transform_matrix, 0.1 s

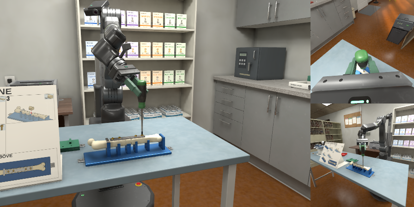R 669 -11 1083, 63 47 -62, 61 -79 1, 33. Base. Camera 1485 -268 1227, -91 35 -21, 35 94 1
matrix: 0.488 0.607 0.627 0.669 0.387 -0.794 0.468 -0.011 0.782 0.014 -0.623 1.083; gripper: 0.033
base: 0.000 0.000 0.000

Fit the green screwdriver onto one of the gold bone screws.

matrix: 0.468 0.655 0.594 0.669 0.422 -0.756 0.501 -0.012 0.777 0.016 -0.629 1.081; gripper: 0.000
